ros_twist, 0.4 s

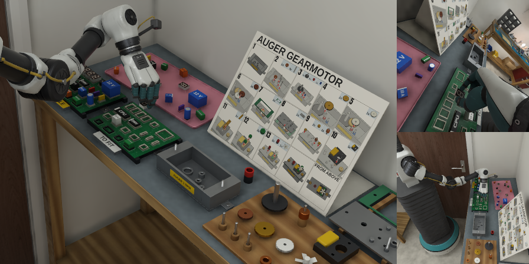R 493 -414 78, 1 3 -100, -63 -77 -3, 8, tips 15 30 124, 16 62 125, 7 44 70, -10 40 63, -22 40 56. Base. Camera -936 -801 1039, 80 14 -58, 21 -98 6

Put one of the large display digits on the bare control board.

twist: {linear: {x: 0.010, y: 0.000, z: -0.055}, angular: {x: 0.00, y: 0.00, z: 0.02}}
gripper: {position: 0.000}
thumb: {thumb_x: 0.000, thumb_y: 0.000, thumb_z: 0.000}
index: {index_x: 0.000, index_y: 0.000, index_z: 0.000}
middle: {middle_x: 0.000, middle_y: 0.000, middle_z: 0.000}
ring: {ring_x: 0.000, ring_y: 0.000, ring_z: 0.000}
little: {little_x: 0.000, little_y: 0.000, little_z: 0.000}
cmd_vel: {linear: {x: 0.000, y: 0.001}, angular: {z: 0.000}}
